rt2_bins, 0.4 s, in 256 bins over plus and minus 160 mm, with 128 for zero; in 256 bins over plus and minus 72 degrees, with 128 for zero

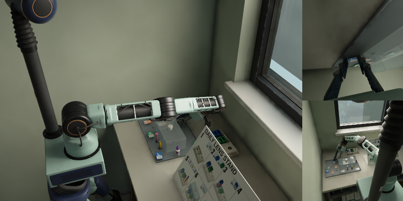R 560 275 28, -50 56 -66, -74 -67 0, 37. Base. Camera 63 -978 1110, 22 79 -58, 96 -29 -4

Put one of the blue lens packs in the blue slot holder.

0 128 128 128 128 128 128 216 128 128 128
